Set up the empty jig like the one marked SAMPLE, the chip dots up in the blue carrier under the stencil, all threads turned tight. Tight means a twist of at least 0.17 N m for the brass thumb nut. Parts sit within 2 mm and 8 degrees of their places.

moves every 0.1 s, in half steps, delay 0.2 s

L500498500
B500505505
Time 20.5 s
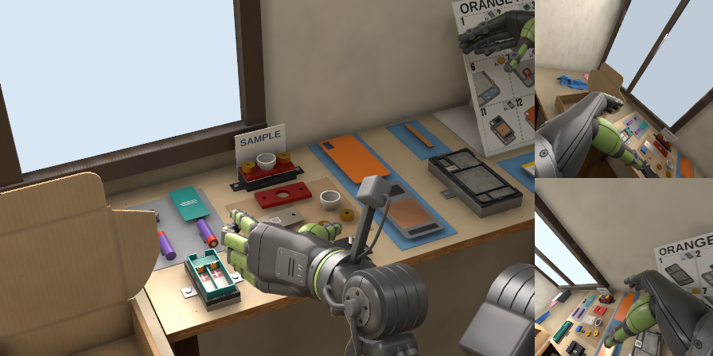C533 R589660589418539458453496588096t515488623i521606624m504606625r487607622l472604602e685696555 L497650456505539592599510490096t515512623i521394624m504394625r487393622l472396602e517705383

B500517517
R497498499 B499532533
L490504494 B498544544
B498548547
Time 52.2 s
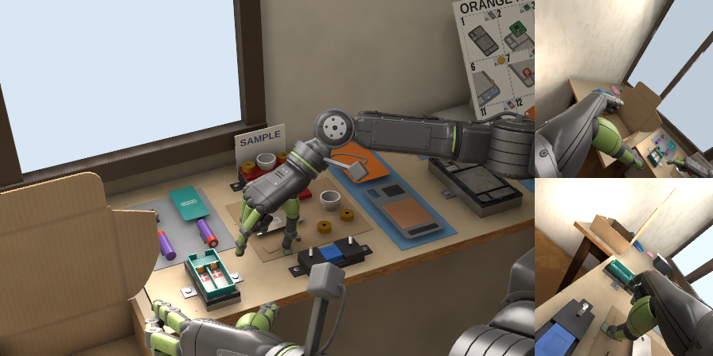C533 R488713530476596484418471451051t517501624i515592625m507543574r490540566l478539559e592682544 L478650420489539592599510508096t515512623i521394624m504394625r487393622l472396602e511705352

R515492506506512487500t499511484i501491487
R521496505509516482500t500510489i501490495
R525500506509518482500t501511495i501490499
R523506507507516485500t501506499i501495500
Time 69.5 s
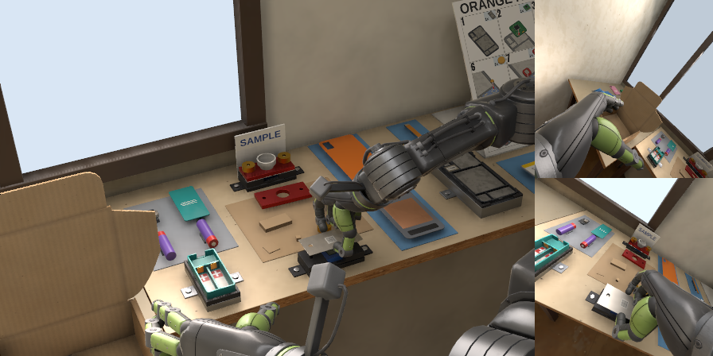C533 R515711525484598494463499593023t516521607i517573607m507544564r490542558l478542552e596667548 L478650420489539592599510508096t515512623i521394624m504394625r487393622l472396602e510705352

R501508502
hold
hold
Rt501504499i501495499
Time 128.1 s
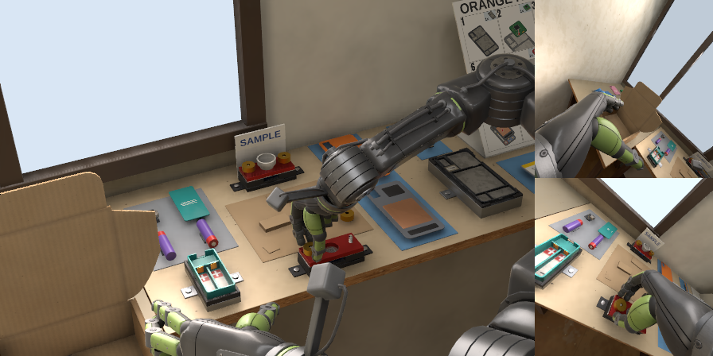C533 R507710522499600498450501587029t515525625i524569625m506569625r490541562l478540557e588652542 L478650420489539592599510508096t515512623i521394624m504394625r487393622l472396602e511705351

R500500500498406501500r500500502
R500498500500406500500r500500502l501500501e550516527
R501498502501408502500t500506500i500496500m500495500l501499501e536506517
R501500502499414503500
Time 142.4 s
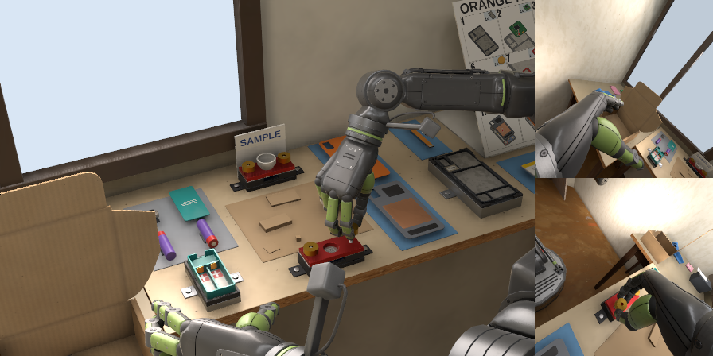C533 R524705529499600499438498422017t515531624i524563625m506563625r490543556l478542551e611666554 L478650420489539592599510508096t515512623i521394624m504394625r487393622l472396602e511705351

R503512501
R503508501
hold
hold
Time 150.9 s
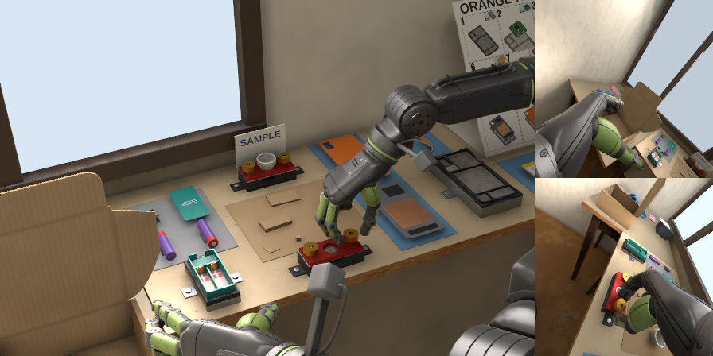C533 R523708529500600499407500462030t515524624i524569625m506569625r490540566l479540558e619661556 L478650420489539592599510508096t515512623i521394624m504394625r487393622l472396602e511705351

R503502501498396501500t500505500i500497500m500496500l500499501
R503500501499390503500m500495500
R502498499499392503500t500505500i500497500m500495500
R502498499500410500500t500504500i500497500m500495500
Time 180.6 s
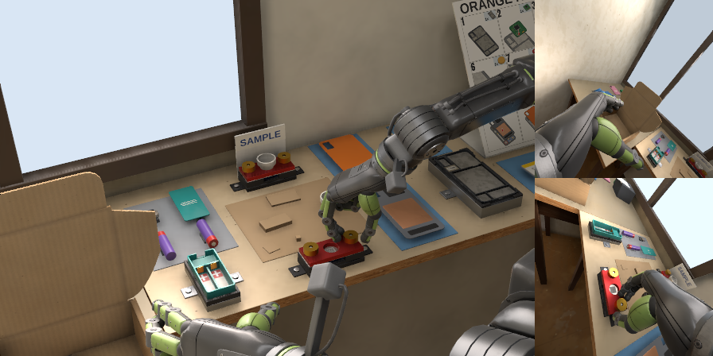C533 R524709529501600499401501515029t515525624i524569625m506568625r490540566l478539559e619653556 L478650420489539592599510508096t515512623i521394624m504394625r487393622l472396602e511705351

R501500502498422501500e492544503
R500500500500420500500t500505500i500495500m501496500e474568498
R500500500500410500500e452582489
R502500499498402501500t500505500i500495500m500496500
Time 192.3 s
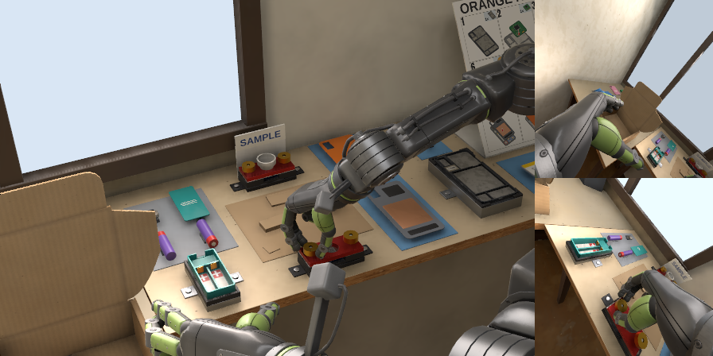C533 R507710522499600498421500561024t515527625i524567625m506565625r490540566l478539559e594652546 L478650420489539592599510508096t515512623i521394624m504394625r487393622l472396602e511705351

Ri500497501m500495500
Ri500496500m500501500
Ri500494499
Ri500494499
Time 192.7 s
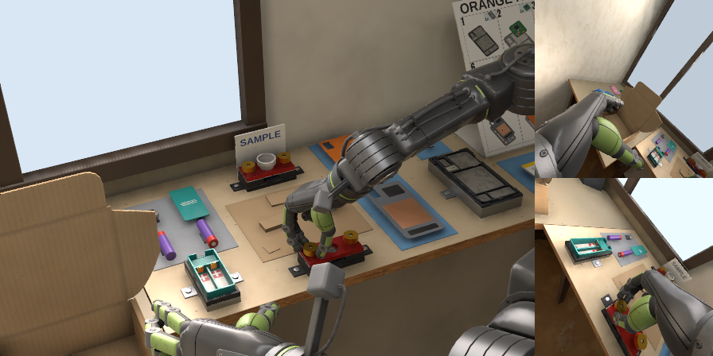C533 R506710522499600498421500561022t515525624i524564626m506561626r490540566l478539559e594652546 L478650420489539592599510508096t515512623i521394624m504394625r487393622l472396602e511705351

Ri500495500
Rt501508499i499497499m500496499
Rt501513497i499495498m500493497r500500497l501501498
Rt501513497l501501497
R503500501500502500500t501514496i499494497m500493497r500500497
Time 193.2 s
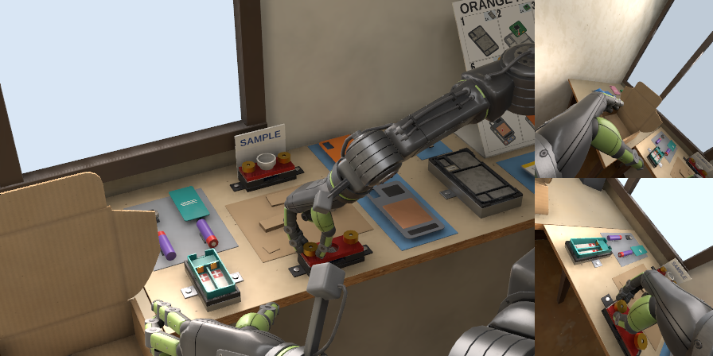C533 R506710522499600498421500561018t515527624i524559625m506562625r490540566l478539559e594652546 L478650420489539592599510508096t515512623i521394624m504394625r487393622l472396602e511705351

R503498501500514500500t501516495i498492497m500492497r500500497l501500498
R503498501500528500500t501517495m500491497r500500497l500500498
R503498503500544500500r500500497l500500498
R503498503500558500500t502518495i498491497m499490496r500500497l500500498e458494470
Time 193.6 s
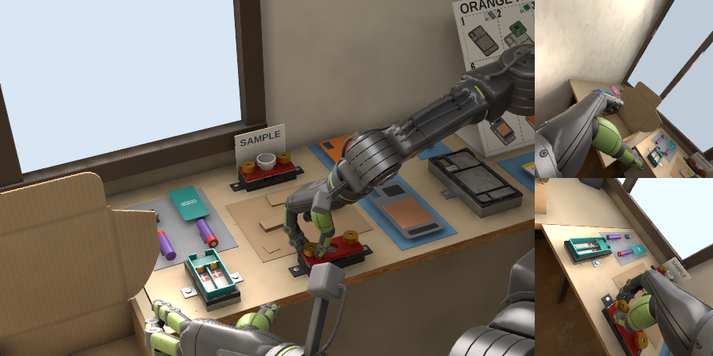C533 R506710522499600498424500564017t515529624i524559625m506562625r490540562l479540556e593652546 L478650420489539592599510508096t515512623i521394624m504394625r487393622l472396602e511705351

R503498503500564500500t504521493i498490496m499488494l500501498
R503498503500564500500t506523492i498489496m499486494r500501498l500501498
R503498503500564500500t508525491i498488495m499486493e452502459
R503498503500564500500i498489496l500501499
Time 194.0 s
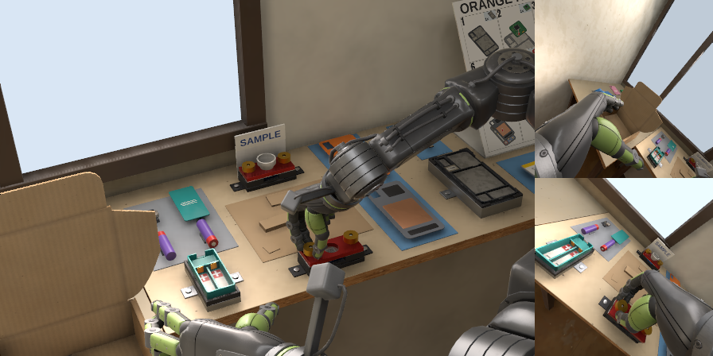C533 R506710522498600498454501589016t511529623i524559625m506562625r491540558l479540553e585651540 L478650420489539592599510508096t515512623i521394624m504394625r487393622l472396602e511705351

R503498501500552500500t509525491r499501499l500501499e464518468
R503498501500538500500e473526478
R504498501500520500500
Rt512525491i497490496r500502499
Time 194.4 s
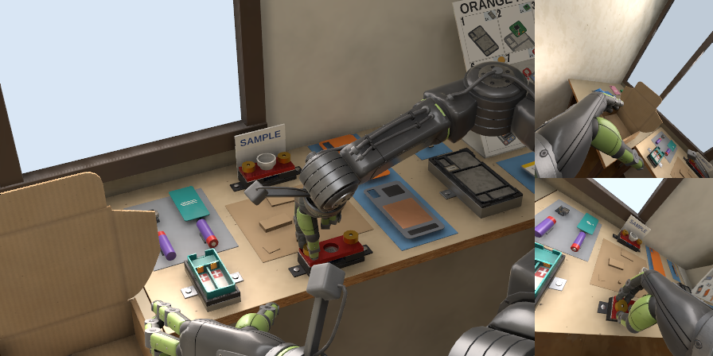C533 R506710522498600498496502600015t510530623i525558625m506562625r490541557l478541552e577654533 L478650420489539592599510508096t515512623i521394624m504394625r487393622l472396602e511705351

hold
R503498501
Rt510519494i497492497m500490496
Rt503507499i499497499m500497499
Rt500499500i500501500m500501500r500499500
R503498501500502500500t500497500i501503500m500503500
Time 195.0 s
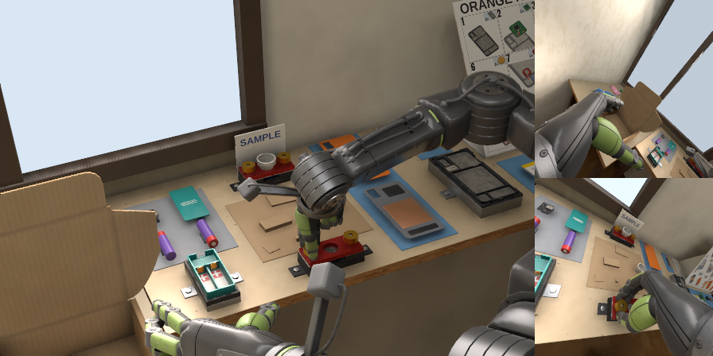C533 R507710522498600498504502600016t510529623i524559625m506562625r490543556l478542551e575655532 L478650420489539592599510508096t515512623i521394624m504394625r487393622l472396602e511705351

Rt501495500i500505500m500505500
Rt503493500i500511500m500508500r500500503l500500503
Rt504496500i499510500m500506500r500499504l500499503
Rt504499500i499506500r500498507l501498506
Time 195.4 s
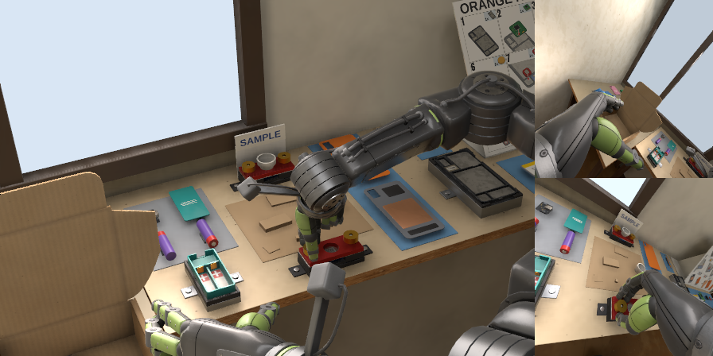C533 R507710522498600498505502600028t511523624i525565625m506568625r490542557l478541552e575655532 L478650420489539592599510508096t515512623i521394624m504394625r487393622l472396602e511705351

R502496499t502496500i499506500m501506500r500499505
R504484505501498502500t501495500i500506500m501506500r500500504l500500503
R505472515499496504500t501496501r500500502l500500502e514476510
R515464543498490511500t501498501m500502500r500500502e541464534
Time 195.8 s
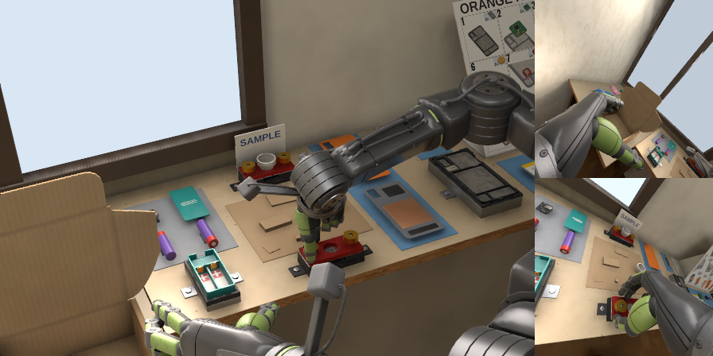C533 R507710522498600498505502600038t514520624i524573625m506574625r490540563l479539557e575655531 L478650420489539592599510508096t515512623i521394624m504394625r487393622l472396602e511705351

R524464570498482518500e573466557
R533470588496478525500
R535482596496476527500l500500501e608512573
R533500596496476527500e609536566
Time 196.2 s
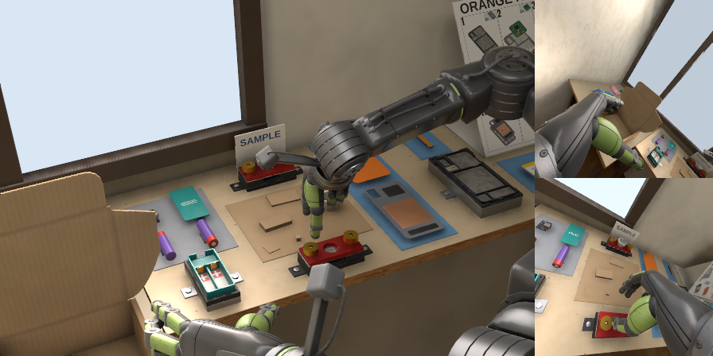C533 R510703533488599497495503600045t515517625i524577625m506577625r490541566l479539559e584649539 L478650420489539592599510508096t515512623i521394624m504394625r487393622l472396602e511705351

R533518595496478527500e605544553
R528530581497480522500e593540538
R523532566498484518500e574532523
R516526547498488513500
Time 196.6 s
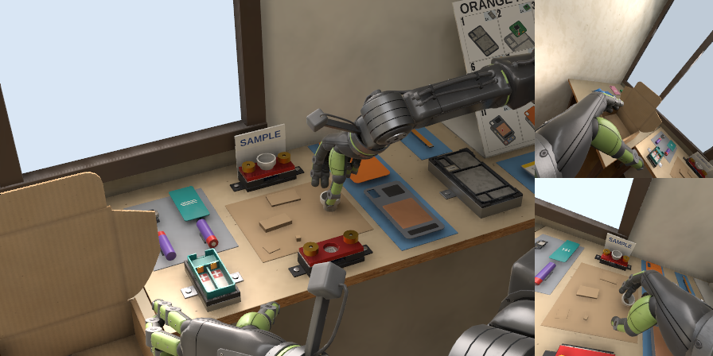C533 R516705555469595490476502597045t515517625i524577625m506577625r490541566l478539560e612657554 L478650420489539592599510508096t515512623i521394624m504394625r487393622l472396602e511705351

R512518530499492509500
R507506514
hold
hold
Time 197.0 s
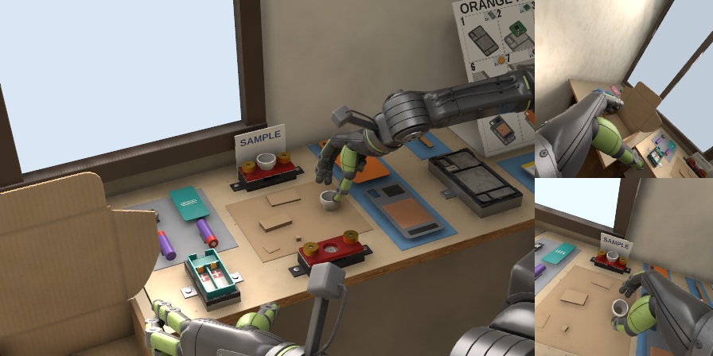C533 R518708562463592487470501595045t515517625i524577625m506577625r490541566l478539560e620660556 L478650420489539592599510508096t515512623i521394624m504394625r487393622l472396602e510705351

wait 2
R501512502
R499522503501502502500
R501524502
R501518502
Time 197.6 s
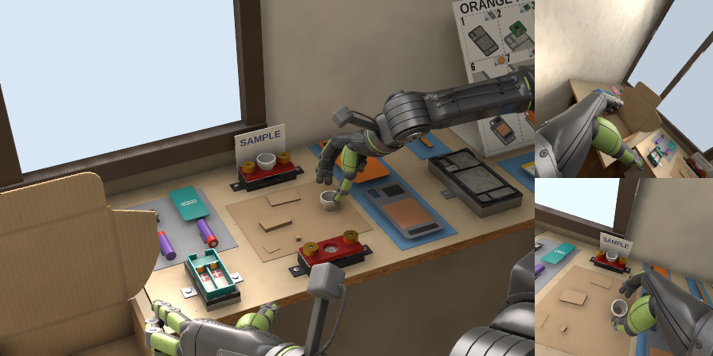C533 R518709562463592487470501595045t515517625i524577625m506577625r490541566l478539560e620661557 L478650420489539592599510508096t515512623i521394624m504394625r487393622l472396602e510705351

R503510501
hold
hold
Rt500506500i500495500m500494500
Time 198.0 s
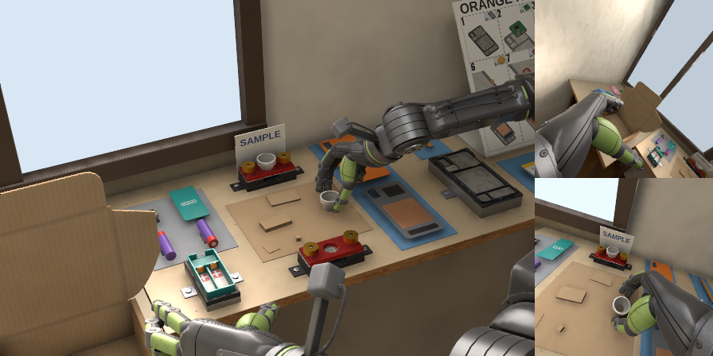C533 R518714562462592488471501596045t515517625i524577625m506577625r490541566l478539560e620664557 L478650420489539592599510508096t515512623i521394624m504394625r487393622l472396602e510705351

Ri500489500m500490500
Rt500505500m500495500
Rt500505500i500496500m500495500
Rt500502499i499501500m500499499
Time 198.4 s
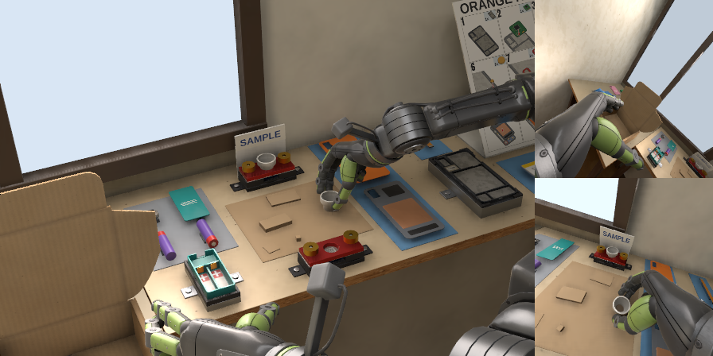C533 R518714562462592488471501596032t515522625i524568625m506569625r490541566l478539560e620664557 L478650420489539592599510508096t515512623i521394624m504394625r487393622l472396602e510705351

Rt500506499i499499500m500497499r500500499l501500498
Rt500507498i499497499m500497499r500500497
Rt500506499l501500497
Rm500496499r500500497
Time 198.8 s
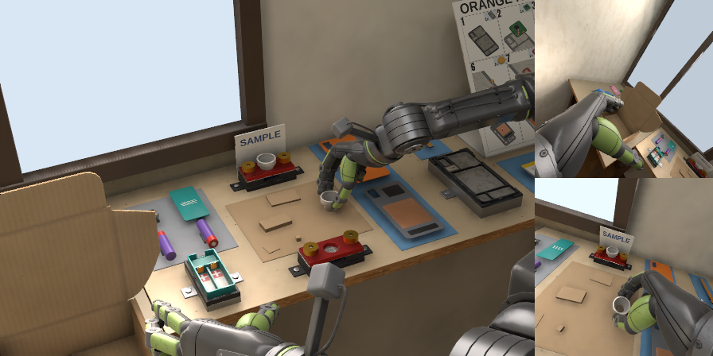C533 R518714562462592488471501596030t515523624i524568625m506569625r490541564l479539558e620664557 L478650420489539592599510508096t515512623i521394624m504394625r487393622l472396602e510705351

Ri500497500r500500497l500500498
Rr500500497l500500498
R500496500
R500484500r500501498l500501498
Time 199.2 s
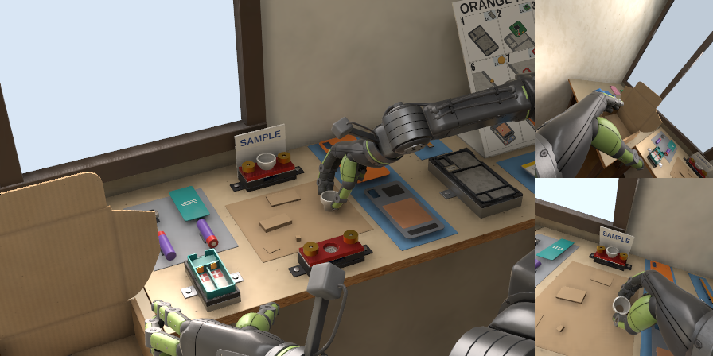C533 R518714562462592488471501596030t515523624i524568625m506569625r490540561l479540555e620664557 L478650420489539592599510508096t515512623i521394624m504394625r487393622l472396602e510705351

R502466499
R502448493
R502438480e499464498
R497452454500498500500
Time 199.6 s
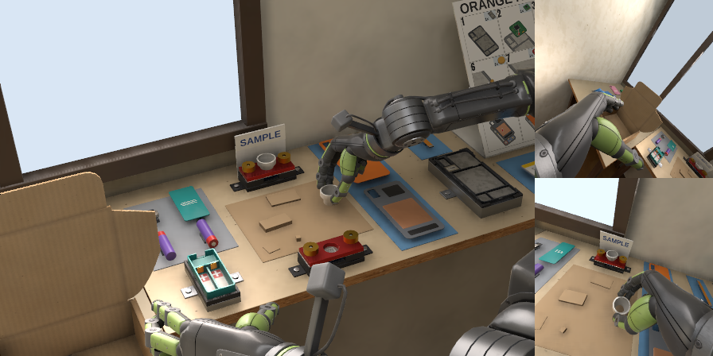C533 R518709562462592488471501596030t515523624i524568625m507569625r490541559l479541554e620662557 L478650420489539592599510508096t515512623i521394624m504394625r487393622l472396602e510705351

R495480430
R495496417
R495498417
R495498417e460490488
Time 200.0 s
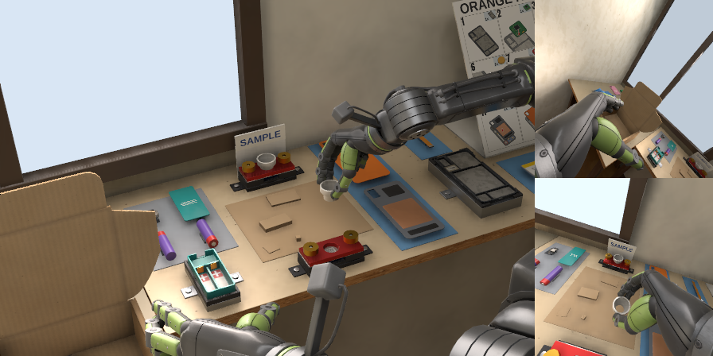C533 R517701548462592488470501595030t515523624i524568625m507569625r490541559l479541554e616657555 L478650420489539592599510508096t515512623i521394624m504394625r487393622l472396602e511705351

R495500417e457486485
R497502425500498500500e462494488
R497508437e461502486
R498514463
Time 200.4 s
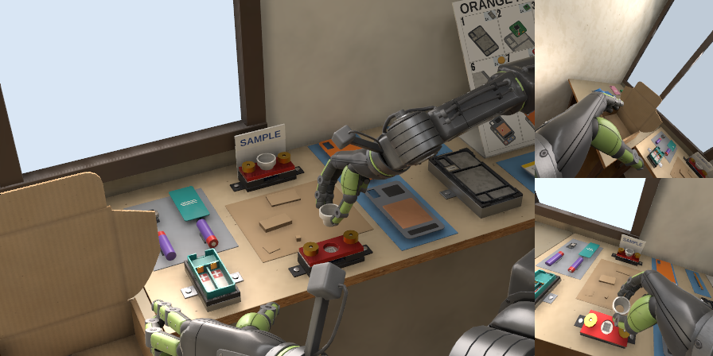C533 R516702532463592488470501595030t515523624i524568625m507569625r490541559l479541554e609655553 L478650420489539591599510508096t515512623i521394624m504394625r487393622l472396602e511705351

R502522487
R502514499r499501499l500500499
hold
hold
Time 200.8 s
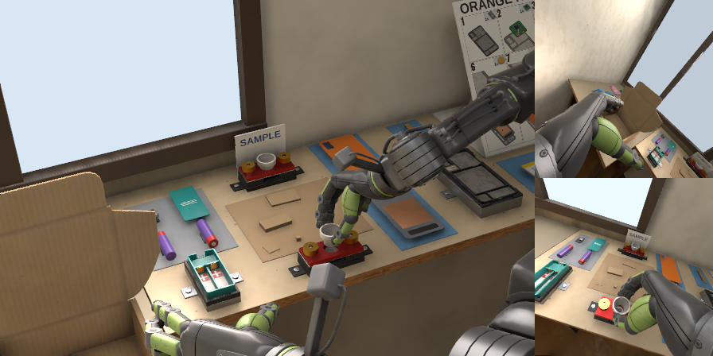C533 R516705525463592487470501595030t515523624i524568625m507569625r490541559l479541554e604657552 L478650420489539592599510508096t515512623i521394624m504394625r487393622l472396602e511705351

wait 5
R503500501498500501500
R503506501
R502510499
R500512500
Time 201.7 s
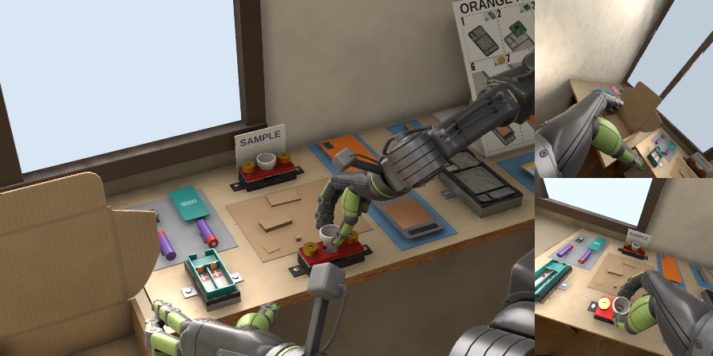C533 R516705525463592487470502595030t515523624i524568625m507569625r490542558l478541553e605658552 L478650420489539592599510508096t515512623i521394624m504394625r487393622l472396602e511705351

R500510500
hold
R503500501
hold
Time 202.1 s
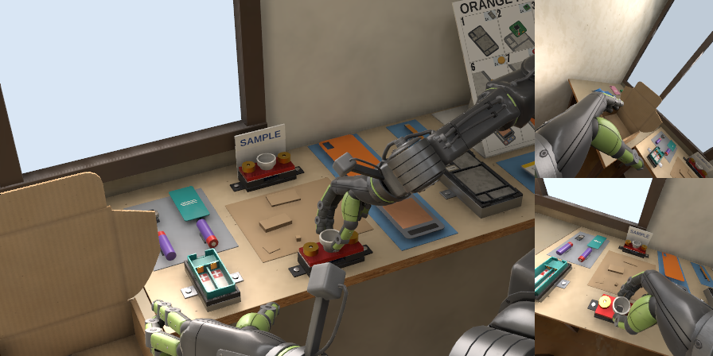C533 R515708525463592487470502595030t515523624i524568625m507569625r490542558l478541553e604659552 L478650420489539592599510508096t515512623i521394624m504394625r487393622l472396602e511705351

hold
R501502502
R501506502t501504499m500497499
Rt500501500i500499500m500499500
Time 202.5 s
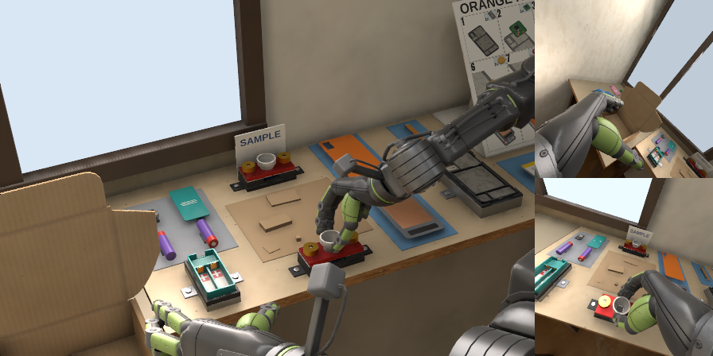C533 R516708525463592487470502595030t515523624i524568625m507569625r490542558l478541553e604659552 L478650420489539592599510508096t515512623i521394624m504394625r487393622l472396602e511705351

Rt500499500i500501500m500501500
Rt500497500i500504500m500504500
Rt500495500i500506500m500505500
Ri500506500m500505500r500500502l500500502
